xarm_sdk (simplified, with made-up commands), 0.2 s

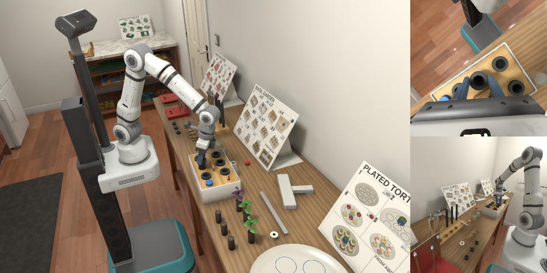R 340 -296 133, -22 14 -97, 55 84 0, 43. Base. Camera 87 -1404 920, 21 83 -51, 95 -30 -10
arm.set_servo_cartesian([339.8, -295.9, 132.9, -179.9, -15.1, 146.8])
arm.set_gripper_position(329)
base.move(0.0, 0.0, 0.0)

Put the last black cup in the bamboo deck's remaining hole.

arm.set_servo_cartesian([339.8, -295.9, 129.1, -179.9, -15.1, 146.8])
arm.set_gripper_position(252)
